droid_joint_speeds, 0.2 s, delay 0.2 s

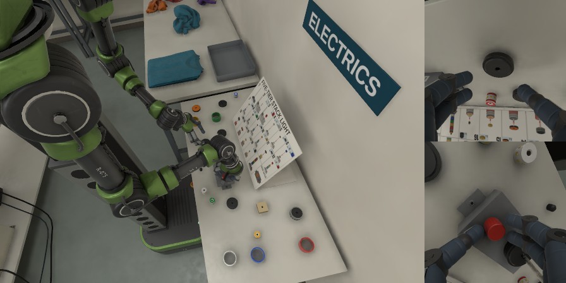R joints -23 -12 98 -20 -74 -118, 351 -106 57, -25 17 -95, -78 55 30, 26, tips 0 -23 145, 12 21 147, -12 21 147. L joints -55 -33 106 -45 -81 -30, 283 126 61, 44 -21 -87, 30 95 -8, 55, tips 0 36 146, 12 -35 146, -12 -35 146. Torso joints 740. Base. Camera 301 -519 947, 3 56 -83, 98 -18 -9

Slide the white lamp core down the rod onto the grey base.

[0.00, 0.00, 0.00, 0.53, 0.20, -1.46, 0.79, 0.000, 0.000, 0.000, 0.000, 0.000, 0.000, 0.000, 0.000, 0.000, 0.00, 0.00, 0.00, 0.00, 0.00, 0.00, 0.56, 0.000, 0.000, 0.000, 0.000, 0.000, 0.000, 0.000, 0.000, 0.000, 0.000, 0.000, 0.000, 0.00]
